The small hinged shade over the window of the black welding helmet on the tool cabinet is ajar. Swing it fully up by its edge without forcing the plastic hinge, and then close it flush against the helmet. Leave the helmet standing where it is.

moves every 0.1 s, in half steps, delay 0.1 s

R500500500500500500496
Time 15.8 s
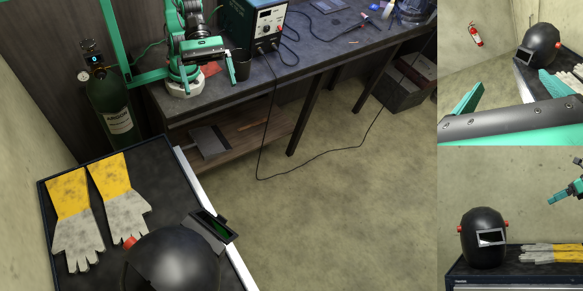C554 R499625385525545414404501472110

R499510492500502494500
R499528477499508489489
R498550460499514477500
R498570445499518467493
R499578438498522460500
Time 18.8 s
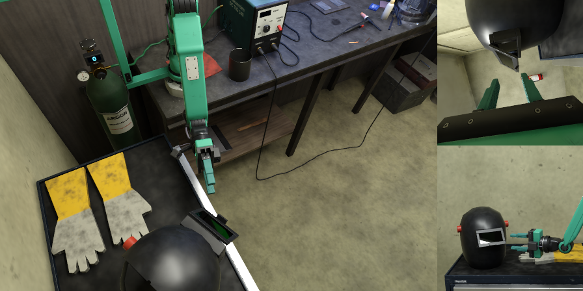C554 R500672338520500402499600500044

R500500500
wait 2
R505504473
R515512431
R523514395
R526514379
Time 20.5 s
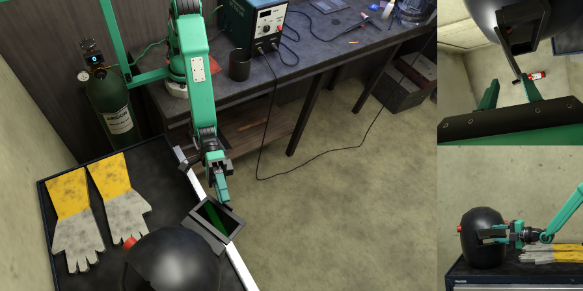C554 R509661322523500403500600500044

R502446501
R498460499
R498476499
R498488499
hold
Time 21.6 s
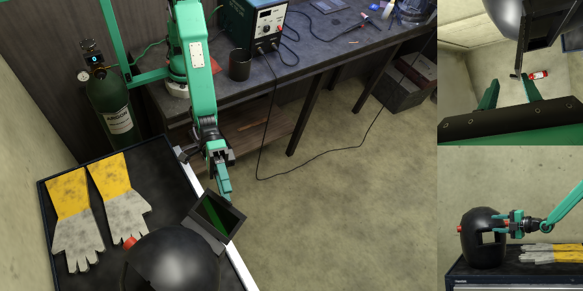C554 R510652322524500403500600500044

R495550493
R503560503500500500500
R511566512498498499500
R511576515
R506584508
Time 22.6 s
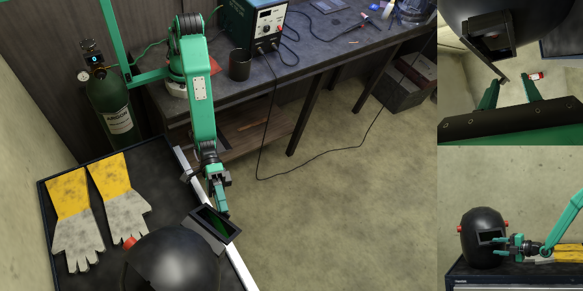C554 R508678320523500403500600500044

R462546453500508500500
R462532456500508500500
R468520464
R473512471500504500500
R480506480500504500500
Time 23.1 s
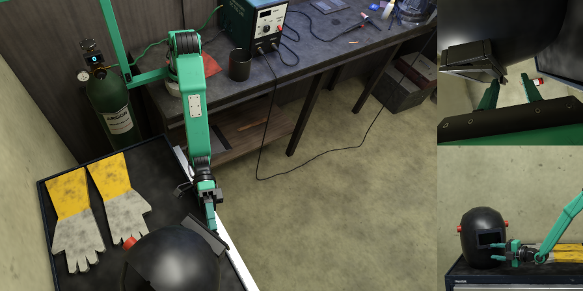C554 R501686311518500402500600500044

R489502488
hold
hold
hold
R495500527510500501500
R491498556521500503540
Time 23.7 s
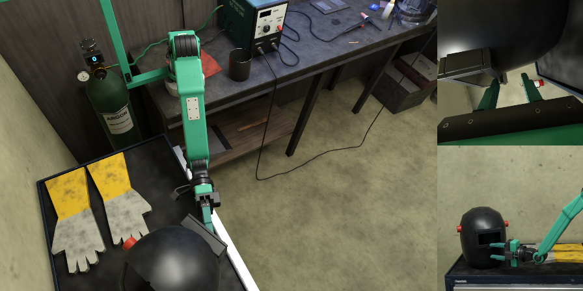C554 R500687309517500401500600500044

R486488586530500505540
R484476603537500506540
R483458607542500507540
R483444607543500509540
R485434596542500507525
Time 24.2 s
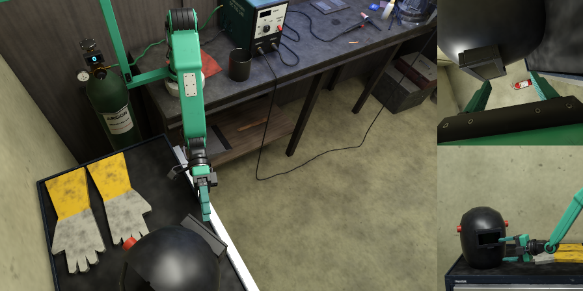C554 R497683325517519403497598519086

R485434583534500506500
R491452556524500503500
R495472530
hold
hold
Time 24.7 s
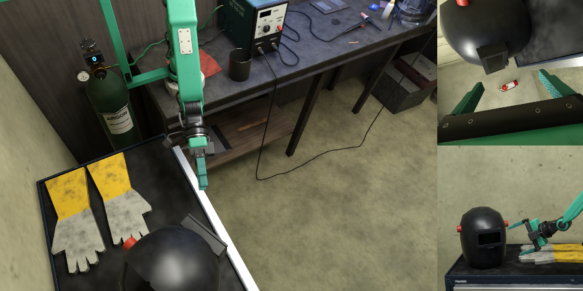C554 R494673339515540410494592539110

hold
hold
R500500500
hold
hold
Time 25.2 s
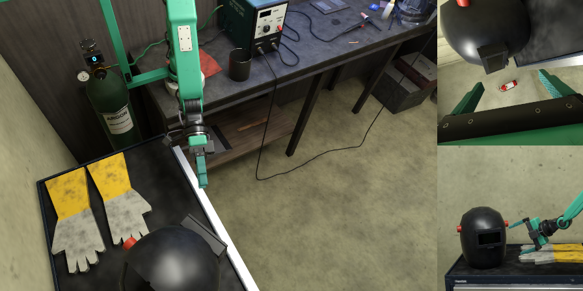C554 R494672340515541410494591540110

hold
hold
hold
hold
hold
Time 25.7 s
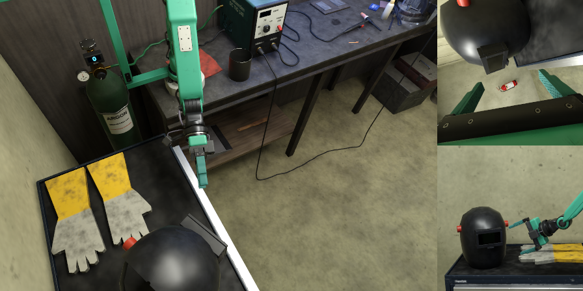C554 R494672340515540410494591540110

done
